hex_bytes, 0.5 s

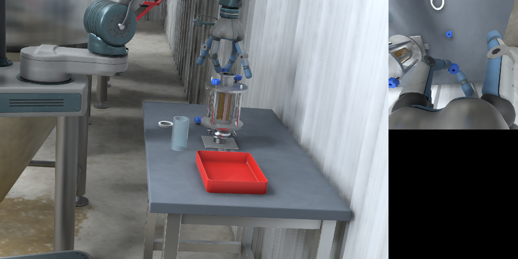R 130 385 1836, 0 100 0, 69 0 72, 21, tips 0 -18 157, 99 0 155, 0 21 157, -104 0 153. Camera 577, 3 31 95, 100 -10 0

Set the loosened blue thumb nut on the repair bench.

AD79ECC897FC81DBD3F62800800800800800800800800800825800812
